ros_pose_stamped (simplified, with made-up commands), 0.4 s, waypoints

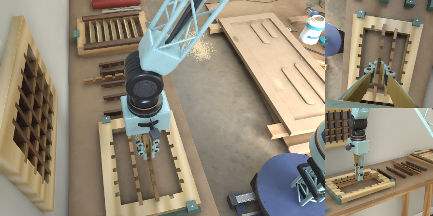R 809 -63 71, 0 0 -100, 100 1 0, 11. Camera 861 376 825, -14 -62 -77, -98 21 1
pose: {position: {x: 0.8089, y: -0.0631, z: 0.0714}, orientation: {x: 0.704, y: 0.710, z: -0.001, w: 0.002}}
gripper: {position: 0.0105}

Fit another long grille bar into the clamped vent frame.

pose: {position: {x: 0.8089, y: -0.0636, z: 0.0573}, orientation: {x: 0.704, y: 0.710, z: -0.001, w: 0.002}}
gripper: {position: 0.0000}
